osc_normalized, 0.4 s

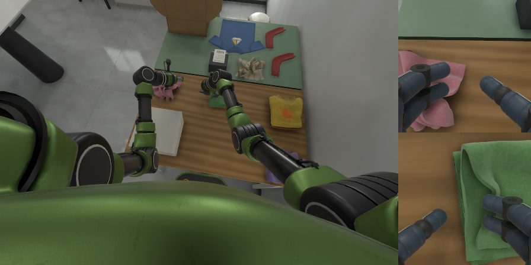R 671 24 41, 26 -11 -96, -2 -99 11, 36, tips 0 -27 145, 12 26 146, -12 26 146. L 655 234 182, 72 0 -69, -7 -100 -7, 30, tips 0 24 146, 12 -23 147, -12 -23 147. Base. Camera 90 10 871, 35 5 -93, 15 -99 0

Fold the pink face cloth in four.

[0.002, 0.102, 0.000, 0.057, 0.020, 0.001, 0.41, 0.000, 0.000, 0.000, 0.000, 0.000, 0.000, 0.000, 0.000, 0.000, 0.000, -0.002, 0.001, 0.000, 0.000, 0.000, 0.52, 0.000, 0.000, 0.000, 0.000, 0.000, 0.000, 0.000, 0.000, 0.000, 0.000, 0.000, 0.000]
